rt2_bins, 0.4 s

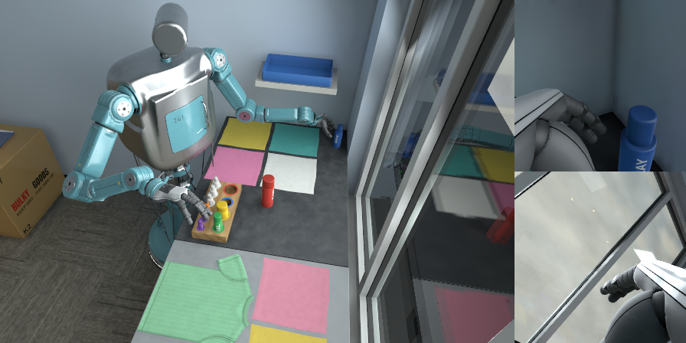R 558 -350 384, 74 7 -67, 66 6 74, 96, tips 15 -12 123, 21 106 124, 4 106 125. L 466 650 89, 59 25 -77, 39 -92 0, 59, tips 15 -10 125, 21 -85 126, 4 -84 126. Base. Camera 1104 -778 1193, -45 58 -68, 78 63 2

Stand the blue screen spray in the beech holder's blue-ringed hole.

0 128 128 128 128 128 128 0 128 128 128 128 128 128 128 128 128 149 138 125 128 128 128 100 128 132 128 128 127 127 128 126 128 128 128 128
